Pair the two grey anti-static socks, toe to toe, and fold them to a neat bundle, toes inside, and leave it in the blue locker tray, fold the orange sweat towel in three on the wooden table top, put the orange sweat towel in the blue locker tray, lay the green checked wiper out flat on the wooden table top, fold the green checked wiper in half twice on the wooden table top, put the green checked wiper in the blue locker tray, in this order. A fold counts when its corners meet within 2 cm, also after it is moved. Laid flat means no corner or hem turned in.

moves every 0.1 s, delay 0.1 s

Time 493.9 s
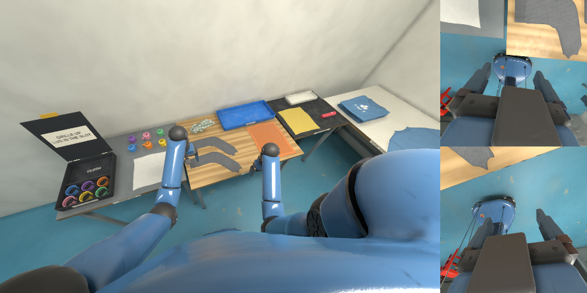C555 R556697343500600500597500524094e550654265 L455677349500600500597500524094e449643274 E487555

hold
B501499500
B504496501
B509492502
B513488502
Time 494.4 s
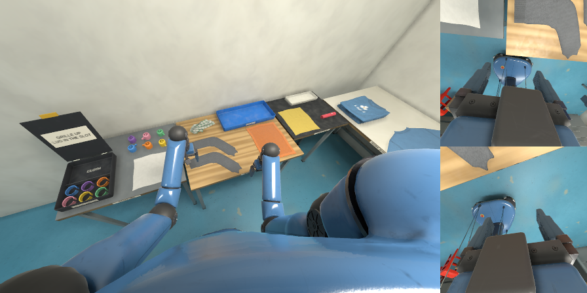C554 R557696343500600500597500524094e551654266 L456677350500600500597500524094e449644275 E487555

B517484503
B520480504
B524476504
B527474504
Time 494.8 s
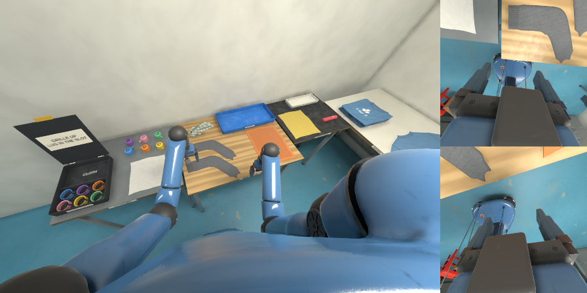C554 R557697343500600500597500524094e550654263 L455677349500600500597500524094e448643272 E487555

B529472505
B531470506
B534468506
B536466507
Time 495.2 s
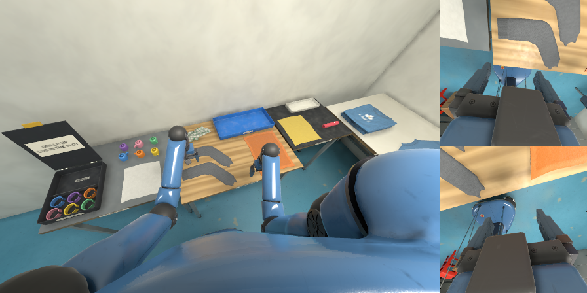C554 R557697343500600500597500524094e551654265 L455677349500600500597500524094e449643274 E487555

B536465507
B536465507
B537465506
B537465506
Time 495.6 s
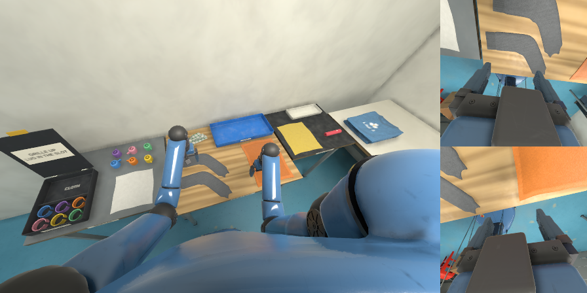C555 R556697343500600500597500524094e550654265 L455677349500600500597500524094e449643273 E487555

B535466506
B533468506
B532470506
B530472506
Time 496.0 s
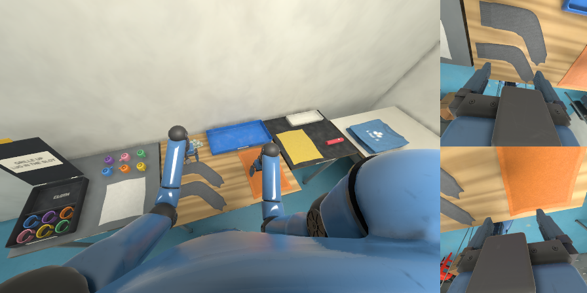C555 R556697343500600500597500524094e550654264 L455677349500600500597500524094e449643273 E487555

B527474505
B523477504
B520480503
B516484503
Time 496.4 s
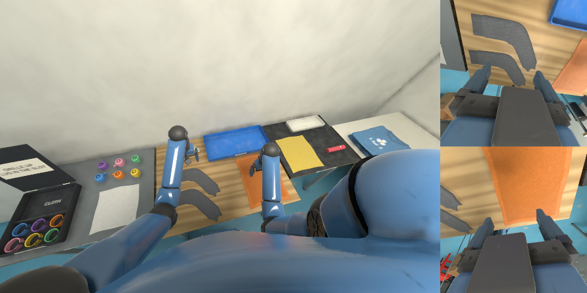C555 R556697342500600500597500524094e550654264 L455677349500600500597500524094e449643273 E487555

B513488503
B509492502
B504496501
hold
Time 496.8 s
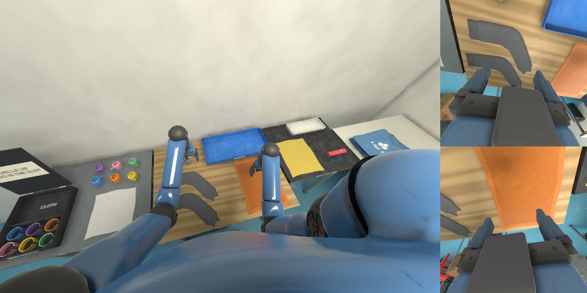C555 R556697342500600500597500524094e550654264 L455677349500600500597500524094e449643273 E487555

hold
hold
hold
hold
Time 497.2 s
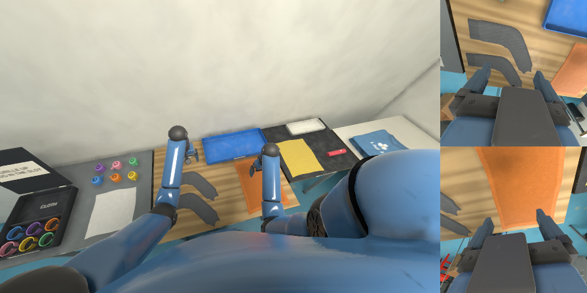C554 R557697343500600500597500524094e551654265 L455677349500600500597500524094e449643274 E487555

hold
E507505
E527517
E547529
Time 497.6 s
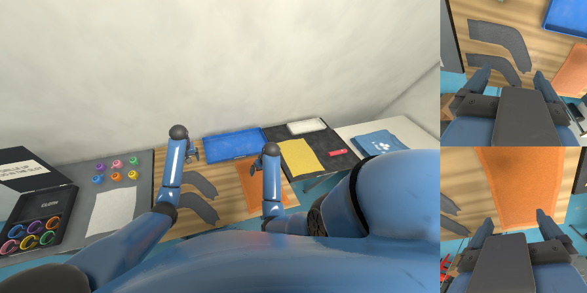C556 R560697341500600500598500521094e551653263 L459676351500600500598500521094e450643275 E489556

E554533
E540525
hold
hold
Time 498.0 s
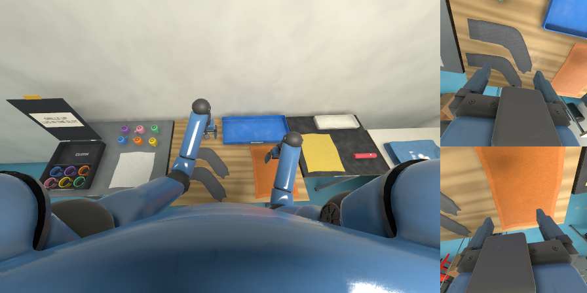C562 R579695331500600500600500503094e556651256 L481674358500600500600500503094e459641286 E499562

hold
hold
hold
hold
hold
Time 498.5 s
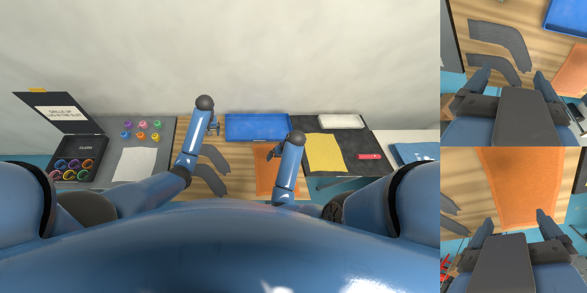C563 R580694329500600500600500501094e557651255 L483674359500600500600500501094e460641287 E500563

R500503500e500503500 L500503500e500504500
R500510500e500510500 L500510500e500510500
R500517500e500517500 L500517500e500517500
R500523500e500520499 L500523500e500521499
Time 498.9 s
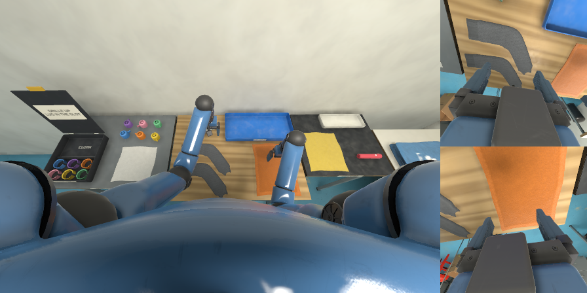C563 R580695329500600500600500501094e557651255 L483675359500600500600500501094e460641287 E500563

R500525500e500521499 L500526500e499521498
R500522500e500520499 L500523500e500521499
R500519500e500520500 L500518500e500520500
R500520500e500520500 L500519499e500520500
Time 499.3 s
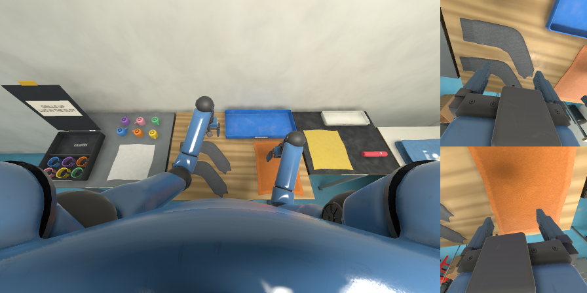C563 R580696329500600500600500501094e556651254 L483676359500600500600500501094e460641286 E500563

R500519499e500520500 L500519499e500520500
R500519499e500520500 L500519500e500520500
R500519500e500520500 L500519500e500520500
R500520500e500520500 L500520500e500520500
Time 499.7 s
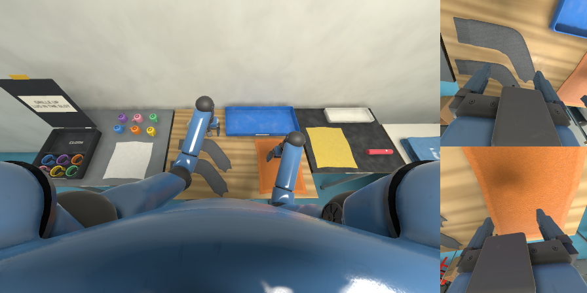C563 R580696329500600500600500501094e556651254 L483676359500600500600500501094e460641286 E500563

R500516500e500520501 L500516500e500520501
R500510500e500517501 L500510500e501516502
hold
hold
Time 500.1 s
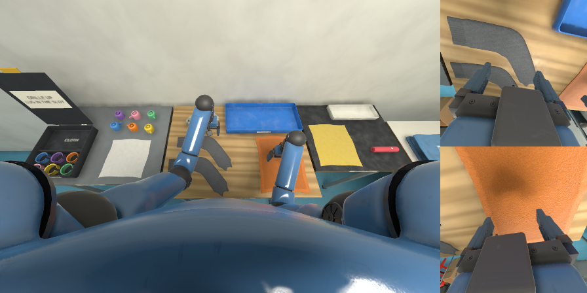C563 R580694329500600500600500501094e557651254 L483674359500600500600500501094e460641286 E500563

hold
hold
hold
R486501493500497500460 L489505494500500500460
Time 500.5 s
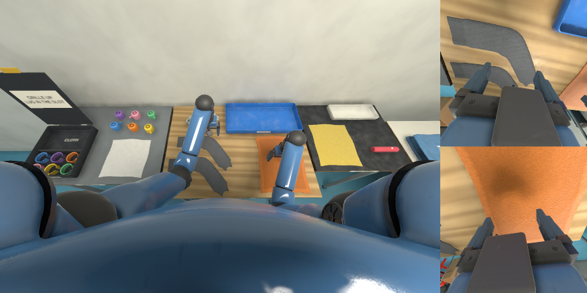C563 R580694329500600500600500501094e557651255 L483674359500600500600500501094e460641287 E500563

R470502486500493500460 L478509488500499499460
R459502481500491500460 L468512482500499499460
R453503478500489500460 L463515479500499499500
R450504476500488500460 L462516479500499499460
